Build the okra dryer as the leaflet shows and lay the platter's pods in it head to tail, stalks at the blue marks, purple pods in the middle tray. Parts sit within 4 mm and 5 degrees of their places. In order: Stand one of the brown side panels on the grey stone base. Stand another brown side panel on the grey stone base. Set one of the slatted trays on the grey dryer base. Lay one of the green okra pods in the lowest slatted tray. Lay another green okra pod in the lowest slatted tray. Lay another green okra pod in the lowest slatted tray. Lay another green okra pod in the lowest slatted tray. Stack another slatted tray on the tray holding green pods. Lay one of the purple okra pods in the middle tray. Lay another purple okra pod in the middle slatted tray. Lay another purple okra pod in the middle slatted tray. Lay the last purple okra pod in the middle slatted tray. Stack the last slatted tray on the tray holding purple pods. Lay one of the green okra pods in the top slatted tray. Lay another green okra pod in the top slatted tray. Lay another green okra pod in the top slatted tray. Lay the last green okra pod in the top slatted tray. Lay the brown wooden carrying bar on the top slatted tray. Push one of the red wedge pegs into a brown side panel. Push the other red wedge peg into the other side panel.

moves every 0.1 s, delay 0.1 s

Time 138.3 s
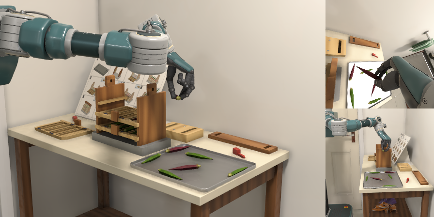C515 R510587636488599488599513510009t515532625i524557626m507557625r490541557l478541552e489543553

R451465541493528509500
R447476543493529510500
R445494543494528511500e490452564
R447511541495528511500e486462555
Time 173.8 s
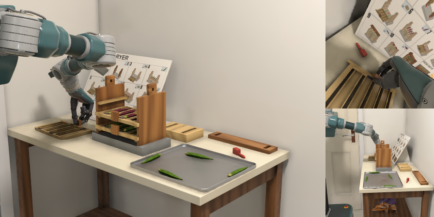C515 R418636721486598484569521569007t515536626i521558625m503557624r490540566l479539559e450556644

Rt501521493
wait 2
R499488500e503501497
R499477498500499500500e507501495
R497472488500494500500e516502489
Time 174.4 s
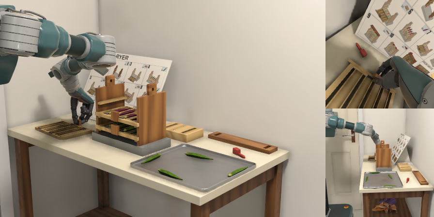C515 R418632721486598484569521569007t515536626i521559625m502557623r490540566l479539559e451556643

R494472478500487500500e523499484
R490475468500481500500
R488479462500477500500
R487484459500475500500
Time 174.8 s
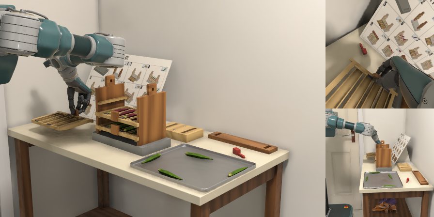C515 R415622711490598482553520582007t515536626i521559625m502557623r490540566l479539559e462554636

R487486459499474500500
R487487460499474500500e522489480
R487488461499474500500e520488481
R488488462499475500500e519487481
